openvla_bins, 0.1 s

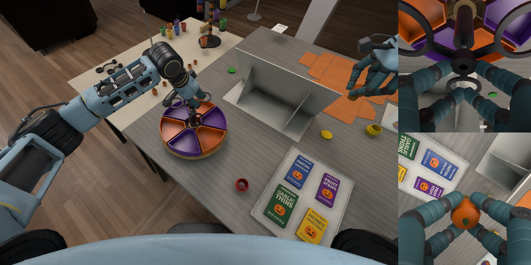R 421 -110 436, 0 54 84, 15 -83 54, 6, tips 20 -9 130, 19 14 130, -19 9 130, -19 -7 129. L -14 -121 615, 31 25 92, -71 -59 40, 20, tips 18 17 130, 19 -20 130, -19 -5 130, -19 5 130. Base. Head 0 57. Camera 657, 0 -54 -84

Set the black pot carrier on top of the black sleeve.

128 128 128 128 128 128 0 128 128 128 128 128 128 128 128 128 128 128 128 128 129 129 128 128 128 12 128 128 128 128 128 128 128 128 128 128 128 128 128 128 128 128 128
